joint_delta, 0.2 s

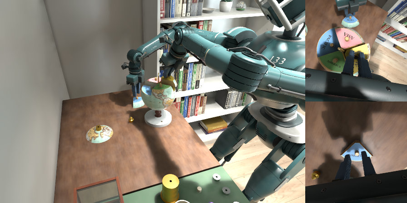R joints 103 64 -119 87 -84 73 66, 479 -421 67, 1 -1 -100, -71 -70 0, 26. L joints 105 -10 -88 81 -84 65 18, 378 -240 242, 12 -46 -88, -97 -26 1, 11. Torso joints 317. Base. Camera 704 518 616, -27 -80 -53, -95 32 -1

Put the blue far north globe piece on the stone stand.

R500496477501503477502500 L494500498491497495496489 B500500500
